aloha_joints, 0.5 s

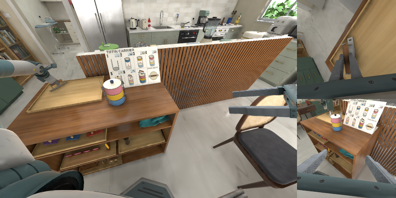R joints 37 50 8 132 -73 92 5, 465 -238 253, 31 78 -54, 88 -46 -16, 128. L joints -60 114 19 53 -73 29 -30, 628 917 46, 44 45 -77, -14 -82 -56, 17. Torso joints 647. Base. Camera 135 20 517, 70 16 -69, 23 -97 0
[-1.044, 1.997, 0.326, 0.927, -1.271, 0.507, -0.523, 0.13, 0.653, 0.867, 0.137, 2.300, -1.280, 1.598, 0.090, 1.00, 0.647, 0.000, 0.000, 0.000]

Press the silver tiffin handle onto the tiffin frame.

[-0.879, 1.989, 0.246, 1.011, -1.350, 0.556, -0.469, 0.00, 0.651, 0.867, 0.139, 2.300, -1.279, 1.598, 0.089, 1.00, 0.647, 0.000, 0.000, 0.000]
